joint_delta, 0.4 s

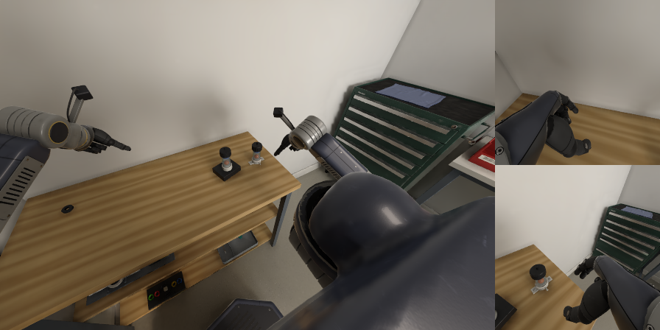R joints 102 66 -72 118 40 -86 88, 402 -502 192, 46 10 -88, 22 -98 0, 64, tips 15 8 124, 23 86 125, 6 86 125, -10 40 66, -21 39 59. L joints 10 86 -62 60 51 -68 77, 700 -23 276, 16 -55 -82, -95 -32 3, 37, tips 15 -11 125, 15 -82 125, 7 -43 74, -10 -40 66, -21 -39 59. Torso joints 560. Base. Head -41 44. Camera 96 -55 605, 54 -47 -70, -65 -76 0

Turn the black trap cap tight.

done
